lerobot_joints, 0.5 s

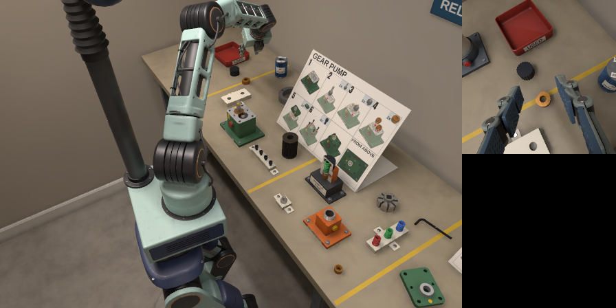R joints -58 48 -21 72 -118 -44 -76, 477 608 1029, 7 63 -77, 99 -12 -1, 50. Torso joints 382. Base. Camera -48 -648 1805, 22 67 -71, 93 -37 -6
{"j1.pos": -57.6, "j2.pos": 47.9, "j3.pos": -21.4, "j4.pos": 72.5, "j5.pos": -117.9, "j6.pos": -43.8, "j7.pos": -75.9, "grip.pos": 36, "t1.pos": 382.5, "forward.pos": 0.0, "left.pos": 0.0, "turn_left.pos": 0.0}

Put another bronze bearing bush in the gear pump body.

{"j1.pos": -50.0, "j2.pos": 64.7, "j3.pos": -14.6, "j4.pos": 54.4, "j5.pos": -118.1, "j6.pos": -54.4, "j7.pos": -91.0, "grip.pos": 36, "t1.pos": 382.5, "forward.pos": -0.2, "left.pos": 0.1, "turn_left.pos": 0.0}
